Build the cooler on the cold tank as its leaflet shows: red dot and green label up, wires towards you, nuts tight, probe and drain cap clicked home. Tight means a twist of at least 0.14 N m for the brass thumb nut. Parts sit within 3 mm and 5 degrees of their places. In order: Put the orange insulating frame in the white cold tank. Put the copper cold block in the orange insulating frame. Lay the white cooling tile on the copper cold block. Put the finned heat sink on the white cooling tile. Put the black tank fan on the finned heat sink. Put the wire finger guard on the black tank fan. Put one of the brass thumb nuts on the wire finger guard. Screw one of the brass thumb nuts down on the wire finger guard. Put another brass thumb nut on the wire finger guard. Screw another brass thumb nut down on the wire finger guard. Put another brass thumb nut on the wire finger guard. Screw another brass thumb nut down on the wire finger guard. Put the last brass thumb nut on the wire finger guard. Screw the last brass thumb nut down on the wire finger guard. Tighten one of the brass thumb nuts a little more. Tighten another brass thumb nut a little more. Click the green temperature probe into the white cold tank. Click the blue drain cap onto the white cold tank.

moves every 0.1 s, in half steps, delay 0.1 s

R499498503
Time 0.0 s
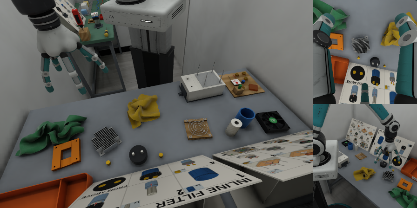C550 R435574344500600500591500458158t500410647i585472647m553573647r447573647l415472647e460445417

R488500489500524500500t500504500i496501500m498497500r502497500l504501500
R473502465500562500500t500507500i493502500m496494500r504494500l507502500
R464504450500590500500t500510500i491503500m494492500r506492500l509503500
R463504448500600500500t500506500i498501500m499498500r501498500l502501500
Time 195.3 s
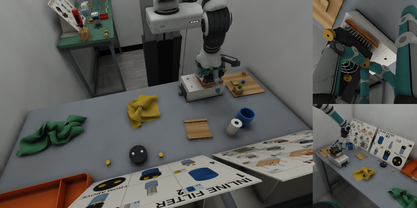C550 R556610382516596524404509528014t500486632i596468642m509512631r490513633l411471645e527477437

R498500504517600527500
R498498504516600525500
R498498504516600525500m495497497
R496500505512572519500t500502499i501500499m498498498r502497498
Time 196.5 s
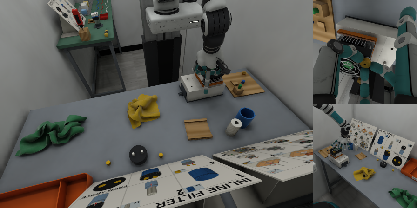C550 R556610383516596525407506535022t500482632i594469644m511515632r488516633l408470644e527477437

R498498501483400473500i506498496l493498496
R498498501483400473500i511497493l486496491
R498498501484400475500i516495488l485496489
R497498502484400475500i513496490l491497493
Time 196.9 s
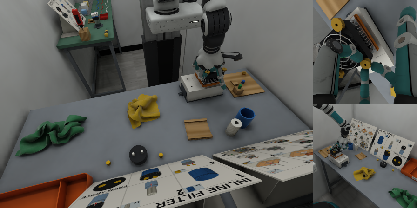C550 R556610383516596524411525462023t500481632i598468641m512516632r488516633l399467639e527477437

R497498502484400475500t500499501i507498494m500501501l492497494
R498498501483400473500i504499497l494498495
R498498501483398473500i504499497r500500499
R498498501484398475500l497499498
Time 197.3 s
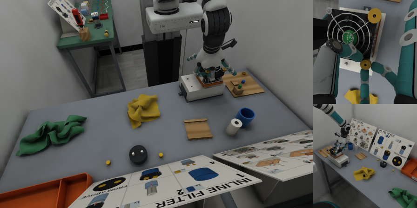C550 R556610383516596524466529411024t500480633i605466636m512516633r488516633l390464631e527477437

R497498502484400475500i504499496
R497500502484400475500i504499496
R497498502483400473500
R498498501483400473500i505498495l498500498
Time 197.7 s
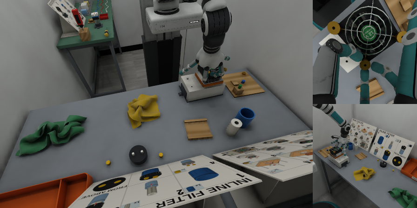C550 R556610383516596524540516410024t500480633i608465634m512516633r488516632l389464631e527477437

R498498501484400475500
R498498501484400475500
R498498501484398475500i502499498l497499497
R497498502484398475500i502499498
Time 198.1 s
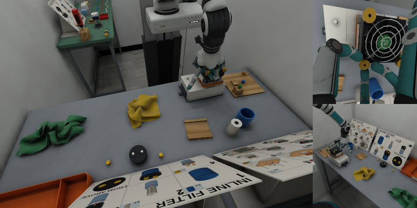C550 R556610383516596525592495461024t500480633i609465633m512516633r488516632l389464631e527477437

R497498502484400475500
R498498501483400473500l498499498
R498498501483400473500i504499496
R497498502484400475500
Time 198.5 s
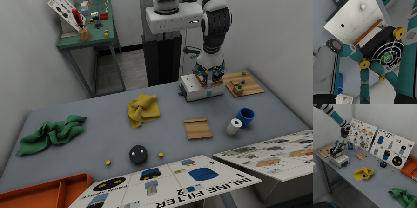C550 R556610383516596524591476534024t500480633i608465633m512516633r488516632l388464630e527477437

R497498502484400475500
R498500501483400473500
R498500501484402475500t500501500i504499496m499499500r501500500
R497498502489434483500t500505500m497496500r503497500l501500500
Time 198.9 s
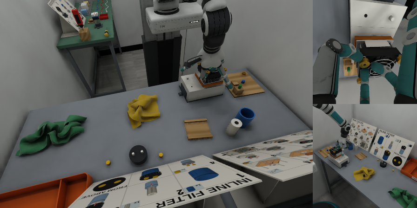C550 R556610383516596524538471588024t500480633i608465633m512516633r488516632l387463629e527477437

R497498502496474493500r503496500
R497498502499496498500t500505500m497496500
Rt500501499m500499499r500499500
Rt500503497i503499497m499498498r501498498l498500498
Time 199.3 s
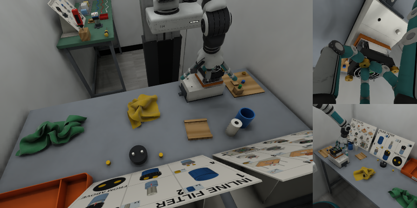C550 R556610383516596524518473595017t500483633i608465633m509513633r490514633l391464633e527477437

Rt500506495i500500499m497496496r503496496l500501500
Rt500507495i497501502m496495496r504495496l503501503
Ri496501503l504501503
R498498501502516503500i497501502l504501503
R498498501509552514500i499500501l504501503
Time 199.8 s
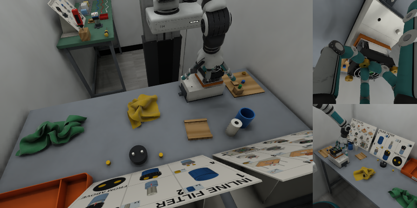C550 R556610383516596525519473594015t500484632i601467639m509512632r491513632l396466637e527477437

R498498501514586522500i499500500l505502503
R499498503516598525500
R498498504516600525500
R497498502516600525500r502496497l505501503
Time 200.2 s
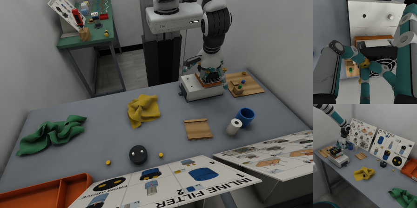C550 R556610383516596525573472562015t500484632i596468642m509512632r491513632l402468641e527477437

R497498502516602525500l506502503
R497498502516602525500
R497498502516600525500
R497498502517600527500r502496498l504501502
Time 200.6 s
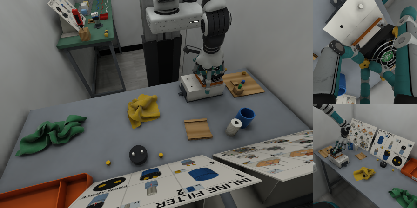C550 R556610383516596524599485492014t500485632i595469643m509512632r491513631l408470644e527477437

R497498502517600527500
R498498504516600525500
R498498504516602525500
R497498502518602524500t500506496m494496496
